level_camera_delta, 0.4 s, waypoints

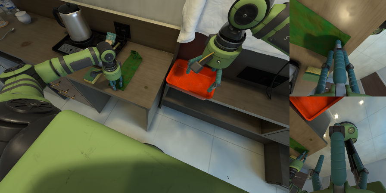R 215 354 277, 0 100 0, 92 0 -40, 102. L -160 566 390, -1 100 -2, 59 -1 -81, 32. Camera 587, 0 87 49, 100 0 0

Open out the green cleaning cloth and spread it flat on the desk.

R499500501500500500501 L520440550505489499505
